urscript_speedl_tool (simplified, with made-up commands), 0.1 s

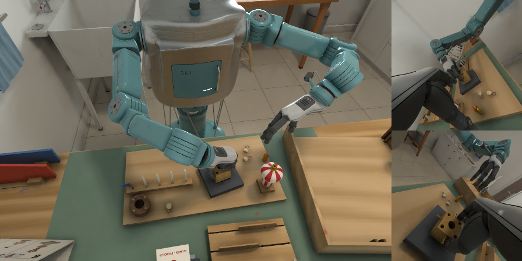R 73 601 355, 7 100 -1, 94 -6 35, 27, tips 15 17 124, 15 74 125, 6 45 63. L 246 535 446, -23 97 -12, 84 26 47, 96, tips 15 12 123, 21 -106 124, 4 -106 125. Base. Camera 668, -1 76 65, 100 1 0

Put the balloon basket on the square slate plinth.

right: speedl(in_tool([-0.004, 0.006, 0.012, 0.19, 0.10, -0.01]), a=5)
right: rq_move(223)
right: set_thumb([0.000, 0.000, 0.000])
right: set_index([0.000, 0.000, 0.000])
right: set_middle([0.000, 0.000, 0.000])
left: speedl(in_tool([0.000, 0.000, 0.000, 0.00, 0.00, 0.00]), a=5)
left: rq_move(0)
left: set_thumb([0.000, 0.000, 0.000])
left: set_index([0.000, 0.000, 0.000])
left: set_middle([0.000, 0.000, 0.000])
set_base([0.000, 0.000, 0.00])
